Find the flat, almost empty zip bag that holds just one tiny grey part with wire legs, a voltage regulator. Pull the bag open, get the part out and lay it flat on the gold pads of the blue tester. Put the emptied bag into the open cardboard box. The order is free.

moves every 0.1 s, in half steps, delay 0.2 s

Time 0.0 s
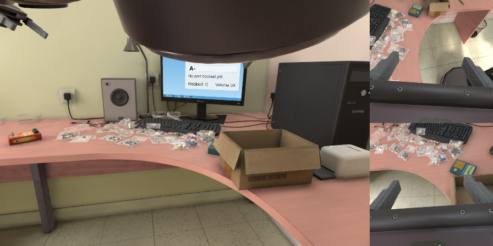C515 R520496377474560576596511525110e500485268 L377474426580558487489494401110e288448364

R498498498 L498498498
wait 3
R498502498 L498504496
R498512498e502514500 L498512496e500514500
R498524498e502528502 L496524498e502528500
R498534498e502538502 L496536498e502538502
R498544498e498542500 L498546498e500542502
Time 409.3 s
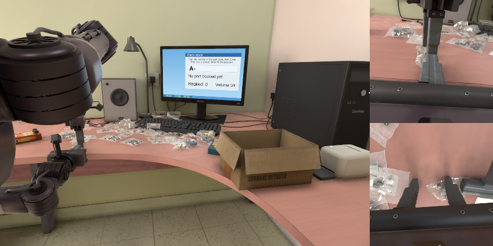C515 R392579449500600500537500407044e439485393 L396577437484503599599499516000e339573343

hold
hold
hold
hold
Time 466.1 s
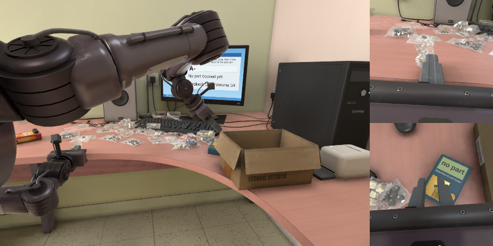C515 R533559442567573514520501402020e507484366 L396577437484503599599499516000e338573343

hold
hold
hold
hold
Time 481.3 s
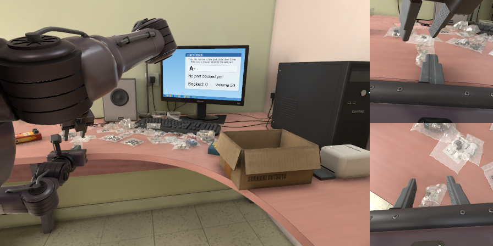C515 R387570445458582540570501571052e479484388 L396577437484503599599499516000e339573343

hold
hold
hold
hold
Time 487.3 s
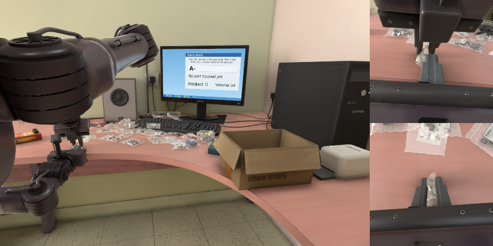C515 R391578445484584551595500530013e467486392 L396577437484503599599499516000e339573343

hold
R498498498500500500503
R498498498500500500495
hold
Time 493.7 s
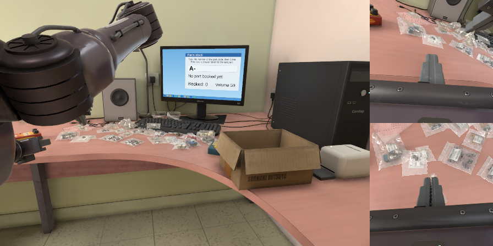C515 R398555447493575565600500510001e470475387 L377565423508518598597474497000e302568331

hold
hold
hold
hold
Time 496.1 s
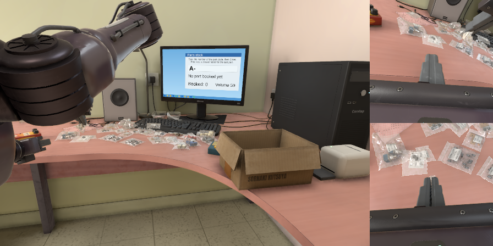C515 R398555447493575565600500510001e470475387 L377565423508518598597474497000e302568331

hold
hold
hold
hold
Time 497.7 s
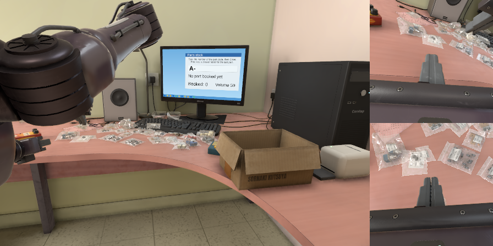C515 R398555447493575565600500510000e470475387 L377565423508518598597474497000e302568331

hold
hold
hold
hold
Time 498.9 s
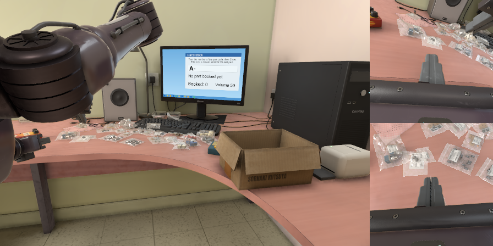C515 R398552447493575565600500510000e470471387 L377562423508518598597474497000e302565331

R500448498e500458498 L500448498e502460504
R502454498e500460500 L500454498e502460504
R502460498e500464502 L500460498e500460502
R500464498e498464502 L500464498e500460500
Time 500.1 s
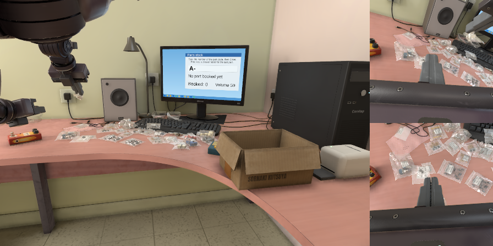C515 R399523447494575565600500510000e471445387 L377533423508518598597474497000e303538331

R500470498e498468504 L500470496e498460500
R500484498e498480504 L500484498e498472500
R500494498
hold
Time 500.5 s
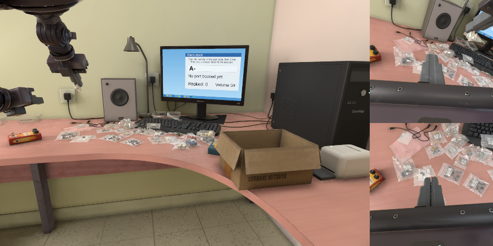C515 R399518447493575565600500510000e470437387 L377528423508518598597474497000e302530331

hold
hold
hold
R543506497502510500500
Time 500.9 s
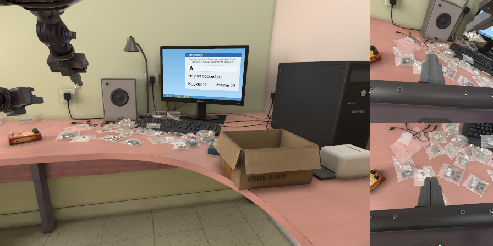C515 R399518447494575565600500510000e470437387 L377528423508518598597474497000e302530331

R587514498506518501500
R601518497506520501500
R601518495504520498500e551506480
R599516495504522498500
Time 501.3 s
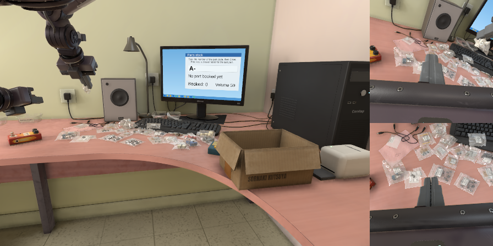C515 R413521447501573568600500499000e479440385 L377528423508518598597474497000e302530331

R599516497506522499500
R599518497506520499500
R599518495506520499500 L500498498
R597516495504522498500
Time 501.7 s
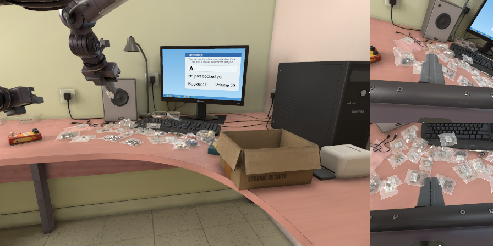C515 R436525447512571570598500483000e492442379 L377528423508518598597474497000e302530331

R597516495504522498500e550532467
R598514491506520499500e555540460
R596512487506520499500e555548456
R595508480502522500500
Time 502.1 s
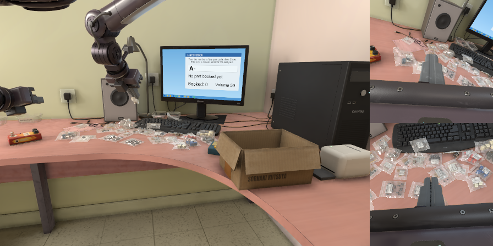C515 R461529446525567569594501465000e504449371 L377528423508518598597474497000e302531331

R597506475498524500500
R594500470498524500500
R593498464498526502500
R593498462498526502500
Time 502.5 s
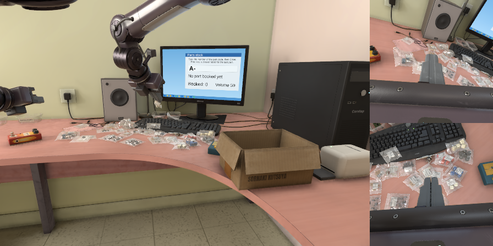C515 R483531440537568563586501449000e514456359 L377528423508518598597474497000e302530331

R593498462498524502500
R593498462498524502500
R591498462498526502500
R591498460498526502500
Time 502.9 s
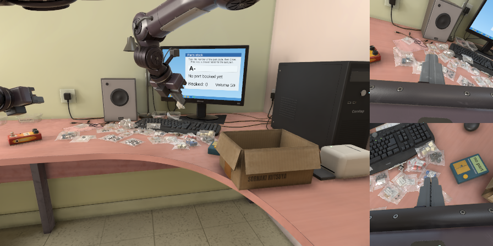C515 R501531433546570555576501435000e521462345 L377528423508518598597474497000e302530331

R589500460498524502500
R589502456496526504500
R588502451495526506500
R586504449497526508500
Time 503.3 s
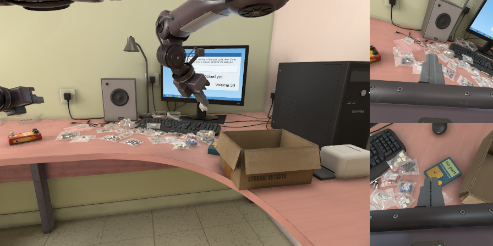C515 R525532424554573541560501420000e524467333 L377528423508518598597474497000e302530331

R582508447495526509500
R581508445495528509500
R581508443495528509500
R581508445495526509500
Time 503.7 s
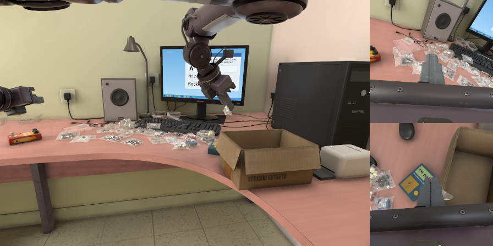C515 R542533414556578529544502410000e525472323 L377528423508518598597474497000e302530331

R581508445497526510500
R579508442497528512500
R572506446495526509500
R544504469497514506500
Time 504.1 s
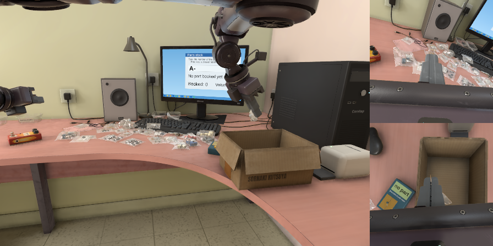C515 R560536401553583515524502403000e525474318 L377528423508518598597474497000e302530331

R511500489
R498496498
hold
hold
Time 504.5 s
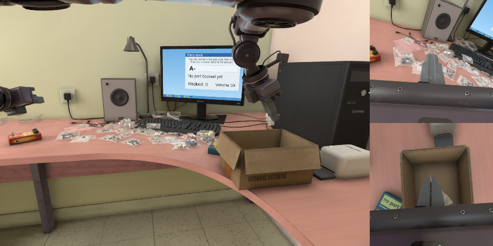C515 R566536398552585511518501402000e525474317 L377528423508518598597474497000e302530331

hold
hold
hold
hold
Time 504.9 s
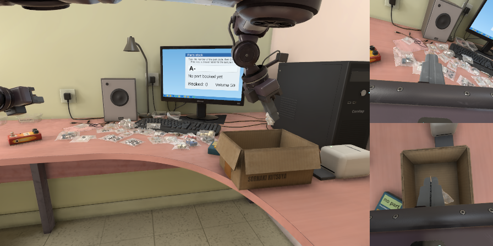C515 R566536398552585511518501402000e525474317 L377528423508518598597474497000e302530331

hold
hold
hold
hold
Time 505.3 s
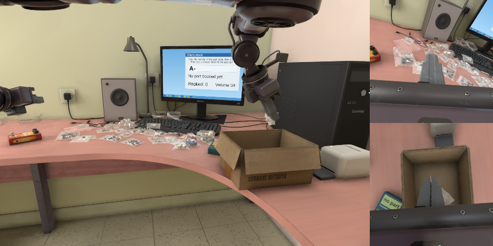C515 R566536398552585511518501402000e525474317 L377528423508518598597474497000e302530331

hold
hold
hold
hold
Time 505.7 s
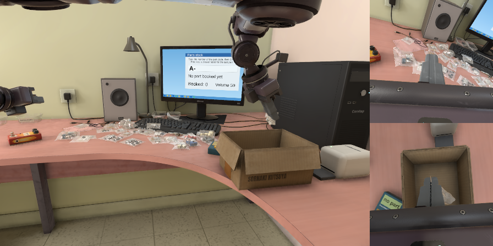C515 R566536398552585511518501402000e525474317 L377528423508518598597474497000e302530331

hold
hold
hold
hold
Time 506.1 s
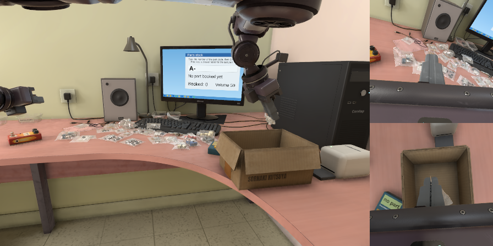C515 R566536398552585511518501402000e525474317 L377528423508518598597474497000e302530331

hold
hold
hold
hold
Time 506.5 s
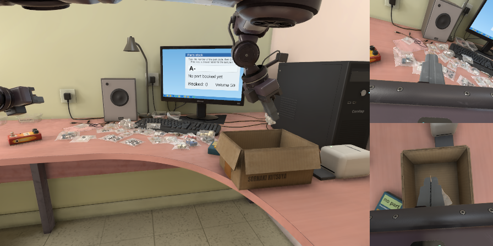C515 R566536398552585511518501402000e525474317 L377528423508518598597474497000e302530331

hold
hold
hold
hold
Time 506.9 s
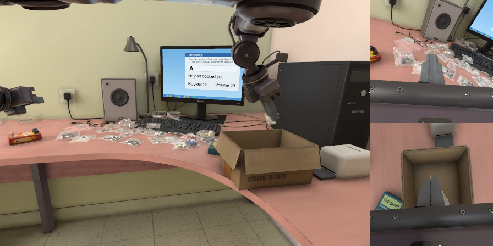C515 R566536398552585511518501402000e525474317 L377528423508518598597474497000e302530331

hold
hold
hold
hold
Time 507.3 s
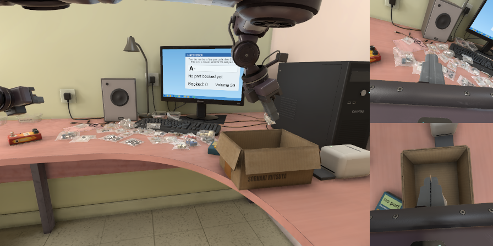C515 R566536398552585511518501402000e525474317 L377528423508518598597474497000e302530331

R498504496500502502500
R499540492497502512500
R501578490496500522500
R501594492498500520500
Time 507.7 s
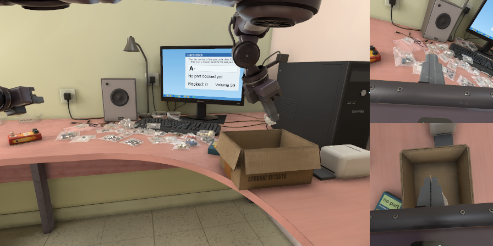C515 R566543397547588508517500402000e525473318 L377528423508518598597474497000e302530331

R499594494499500512500
R498590496499500508500
R498582498499500506500
R498562498
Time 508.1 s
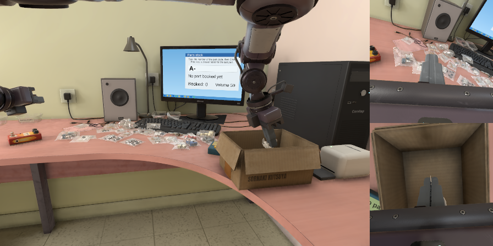C515 R567564396538592507517500401000e525471323 L377528423508518598597474497000e302530331

R498540498
R498520498
R498504500502500500500
hold
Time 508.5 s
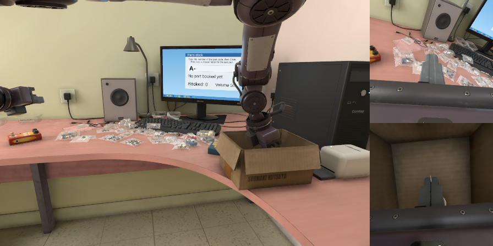C515 R567573396537592507517500402000e525470329 L377528423508518598597474497000e302530331

hold
R498496498
hold
R498496498500500500540
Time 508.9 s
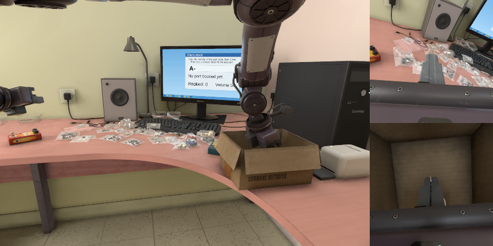C515 R567573396537593507517501401000e525470329 L377528423508518598597474497000e302530331

R498498498500500500540
R498498498500500500540
R498498498500500500540
R498496498500500500538
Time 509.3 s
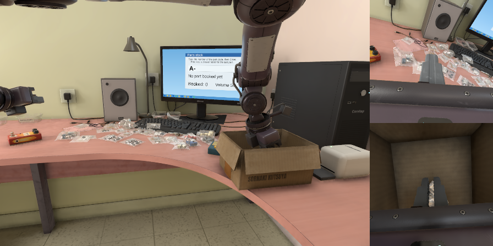C515 R566573396537593507517500401029e525470329 L377528423508518598597474497000e302530331

hold
hold
hold
hold
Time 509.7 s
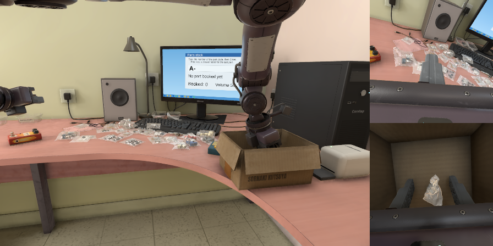C515 R566573396537593507517500402060e525470329 L377528423508518598597474497000e302530331

hold
hold
hold
hold
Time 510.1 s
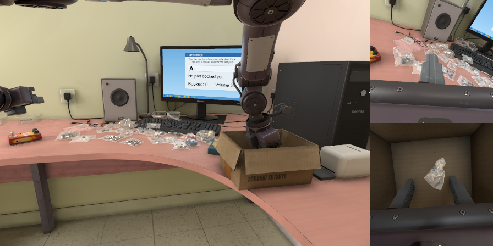C515 R566573396537593507517500402060e525470329 L377528423508518598597474497000e302530331

hold
hold
hold
hold
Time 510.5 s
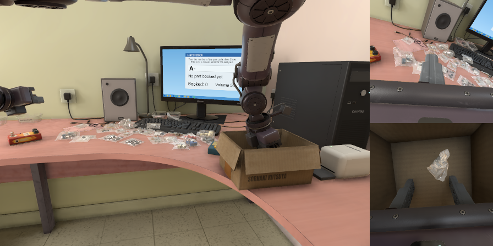C515 R566573396537593507517500401060e525470329 L377528423508518598597474497000e302530331

hold
hold
hold
hold
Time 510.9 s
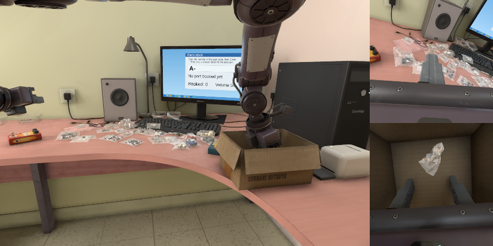C515 R566573396537593507517500401060e525470329 L377528423508518598597474497000e302530331

hold
hold
hold
hold
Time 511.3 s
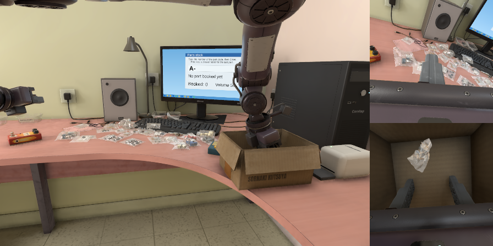C515 R566573396537593507517500402060e525470329 L377528423508518598597474497000e302530331

hold
hold
hold
hold
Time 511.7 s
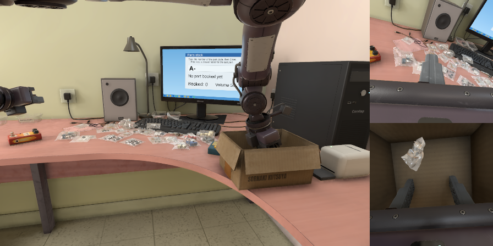C515 R566573396537593507517500402060e525470329 L377528423508518598597474497000e302530331

hold
hold
hold
hold
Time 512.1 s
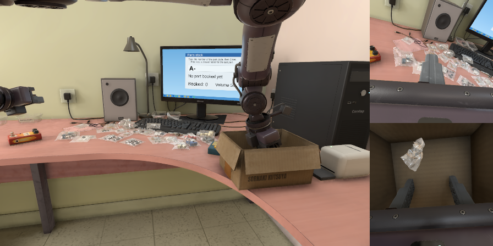C515 R566573396537593507517500402060e525470329 L377528423508518598597474497000e302530331

hold
hold
hold
hold
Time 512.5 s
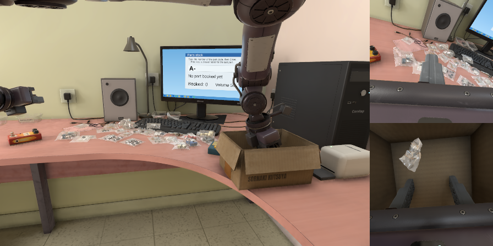C515 R566573396537593507517500402060e525470329 L377528423508518598597474497000e302530331

hold
hold
hold
hold
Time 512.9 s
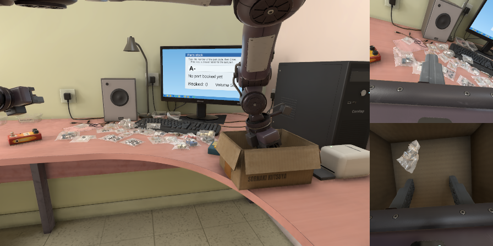C515 R566573396537593507517500401060e525470329 L377528423508518598597474497000e302530331

hold
hold
R498454498500500496500 L498498498500500500540
R498408498501500494500 L498498498500500500540
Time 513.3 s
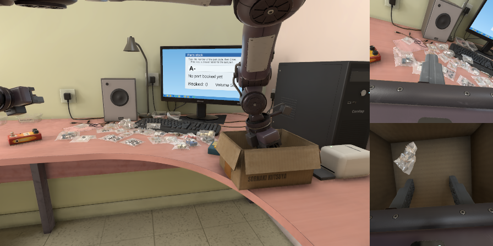C515 R566572396537593507517500402060e525470329 L377528423508518598597474497000e302530331

R496392498503500494500 L498498496500500500540
R496394498503500494500 L498500498500500500540
R492398499501500494500 L498500498500500500540
R483406504501498492530 L498498500500500500540
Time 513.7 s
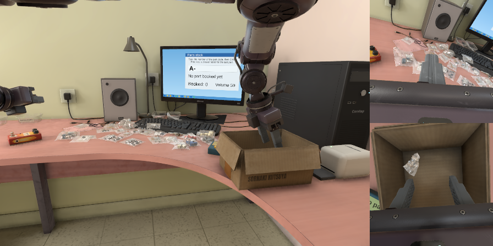C515 R566551396541591508517501402060e525471319 L378528422508518598597475497014e302530331

R456424515501492488500 L498498498500500498540
R433444523502488484500e503486506 L498498498500500498538
R437462521504490486500e503476510
R452478513503494492500e503476512
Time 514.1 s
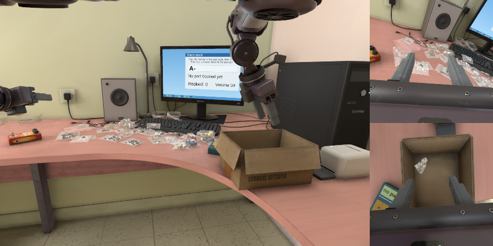C515 R558535399548587512523501403074e525470318 L378528423508518598596474497071e302530331

R463482510501494494500e501476512 Le500500502
R465482510501494492500e500472514 Le500500502
R462480512503494492500e498472516
R463482510503494494500e498472516 Le502498500
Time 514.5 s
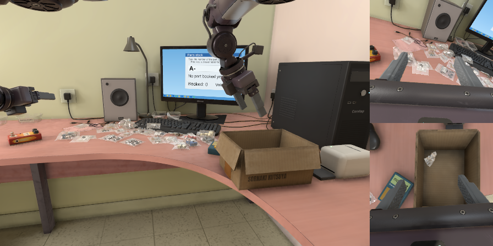C515 R548531402553583516528501404090e525464320 L378528423508518598596474497080e302530331

R467482508501494494500e496472516
R469484507501494494500e496470518
R467484508503496494500e496470522
R467484510503496494500e496472522
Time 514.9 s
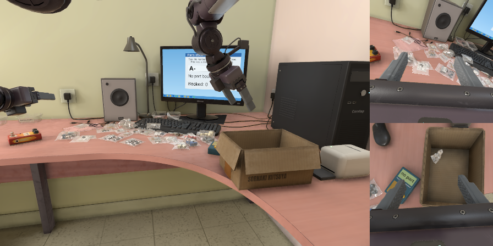C515 R540527405556580520533501405090e525458323 L378528423508518598596474497080e302530331

R477488507500496496500e496482518
R490494501
hold
hold
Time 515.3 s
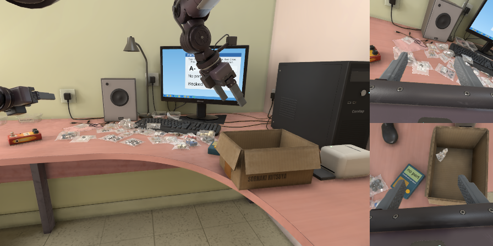C515 R536525407558579522534500406090e524453326 L377528423508518598596474497080e302530331

hold
hold
L496500498
L496500498
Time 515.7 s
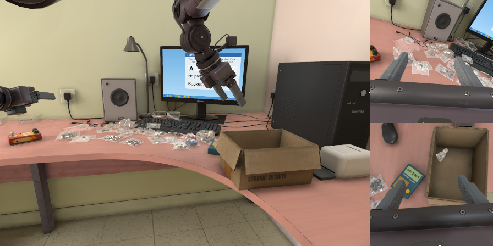C515 R536525407558579522534501406090e524453326 L378528423508518598596474497080e302530331

L496500498
hold
hold
hold
